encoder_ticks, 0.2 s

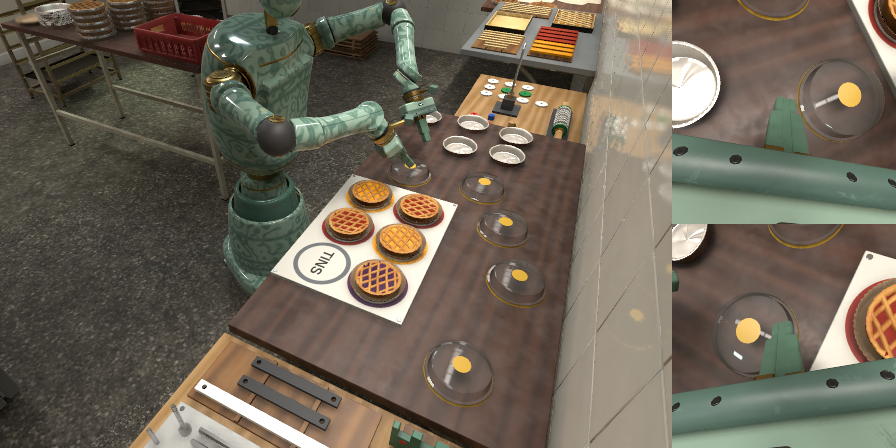R joints 105 36 -100 106 -134 58 31, 601 -65 81, 53 38 -76, 58 -81 0, 0. L joints 125 34 -127 107 -122 38 44, 603 101 79, 53 -36 -77, -57 -82 -1, 0. Torso joints 243. Base. Camera 881 -1139 790, -33 68 -66, 90 44 0
3245,2454,912,3251,524,2710,2404,0,3474,2436,608,3266,658,2476,2551,0,243,0,0,2048

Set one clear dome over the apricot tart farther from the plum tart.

3244,2451,912,3247,525,2710,2402,0,3473,2437,607,3263,662,2473,2547,0,243,-18,-18,2049
